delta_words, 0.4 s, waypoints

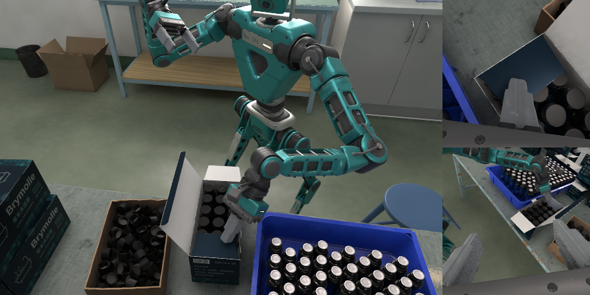R -120 392 932, 54 47 -70, -62 -35 -71, 94. L 11 668 445, -43 81 -40, -65 3 76, 0. Camera 814, -1 65 76, 100 1 0

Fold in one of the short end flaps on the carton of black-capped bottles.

R right 0 L left 3 up 10 away 37 tipnear 3 ccw 1 tipright 4 open 1
